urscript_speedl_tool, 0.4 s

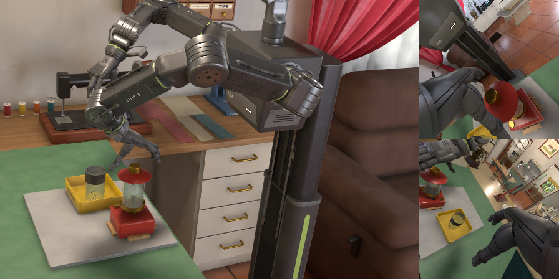R -244 645 1609, 0 100 0, -59 0 -81, 78, tips 13 -6 105, 20 85 105, 5 84 105, -8 34 55, -18 32 50. L -118 732 1349, 0 100 0, -84 0 -54, 81, tips 13 28 93, 18 -105 94, 4 -106 95, -11 -105 93, -25 -99 77. Base. Camera 1793, 5 42 90, 99 -11 0

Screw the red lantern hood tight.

speedl(in_tool([-0.001, 0.000, 0.000, 0.00, 0.00, 0.00]), a=5) # right
rq_move(8) # right
set_thumb([0.000, 0.000, 0.000]) # right
set_index([0.000, 0.000, 0.000]) # right
set_middle([0.000, 0.000, 0.000]) # right
set_ring([0.000, 0.000, 0.000]) # right
set_little([0.000, 0.000, 0.000]) # right
speedl(in_tool([0.002, 0.000, 0.015, 0.01, -0.01, -1.12]), a=5) # left
rq_move(1) # left
set_thumb([0.000, -0.009, 0.006]) # left
set_index([0.000, 0.012, 0.007]) # left
set_middle([0.000, 0.010, 0.006]) # left
set_ring([0.000, 0.005, 0.003]) # left
set_little([0.002, 0.004, 0.002]) # left
set_base([0.000, 0.000, 0.000])
